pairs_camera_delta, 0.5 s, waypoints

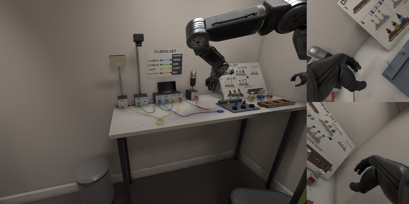R 968 -133 872, 17 42 89, -4 -90 43, 30, tips 12 18 104, 20 61 105, 5 61 105, -8 33 56, -18 33 50. L 412 -84 896, 4 94 34, 0 34 -94, 34, tips 13 -16 104, 20 -63 106, 5 -63 105, -9 -34 55, -18 -33 50. Base. Camera 1164, -4 -94 -33

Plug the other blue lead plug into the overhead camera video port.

R: position x=-1 y=-1 z=-10 rotation rx=+0.5 ry=+0.0 rz=+0.0 thumb thumb_x=+0 thumb_y=+0 thumb_z=+0 index index_x=+0 index_y=+0 index_z=+0 middle middle_x=+0 middle_y=+0 middle_z=+0 ring ring_x=+0 ring_y=+0 ring_z=+0 little little_x=+0 little_y=+0 little_z=+0 | L: position x=-1 y=-1 z=-9 rotation rx=+0.4 ry=+0.0 rz=+0.0 grip=+1 thumb thumb_x=-1 thumb_y=+0 thumb_z=+0 index index_x=+0 index_y=+0 index_z=+0 middle middle_x=+0 middle_y=+0 middle_z=+0 ring ring_x=+0 ring_y=+0 ring_z=+0 little little_x=+0 little_y=+0 little_z=+0 | base forward=-103 left=-8 turn_left=+0.6
